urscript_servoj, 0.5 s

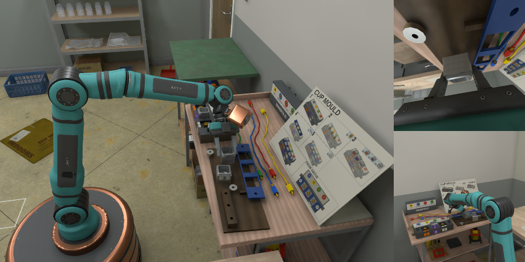R joints -21 9 98 -43 81 105, 737 98 937, 18 -66 -73, 96 27 -1, 53. Camera 706 -725 1671, -8 79 -61, 99 10 0
servoj([-0.3671, 0.1601, 1.7040, -0.7551, 1.4202, 1.8362])
rq_move(131)

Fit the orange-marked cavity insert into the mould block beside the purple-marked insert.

servoj([-0.4291, -0.0018, 1.7559, -0.7517, 1.1626, 1.3900])
rq_move(154)
